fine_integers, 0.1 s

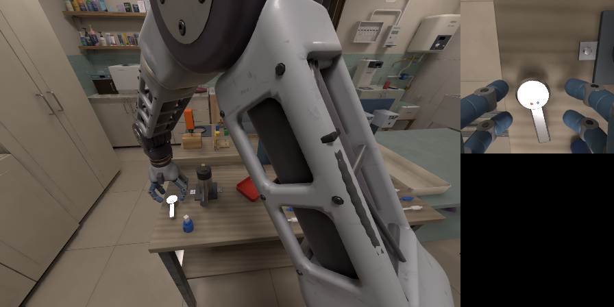R 725 357 53, 0 0 -100, 1 -100 0, 56, tips 19 -36 146, 18 36 146, -18 35 146, -18 -35 146. Camera 322 181 493, 82 -8 -56, -10 -100 0
72485,35740,5277,-31393,-171,-52,5571,1877,-3606,14613,1842,3565,14617,-1842,3530,14615,-1842,-3521,14597

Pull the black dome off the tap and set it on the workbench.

73225,34053,10077,-31406,-169,-26,6240,1844,-3922,14712,1842,3868,14701,-1842,3957,14681,-1842,-3914,14678
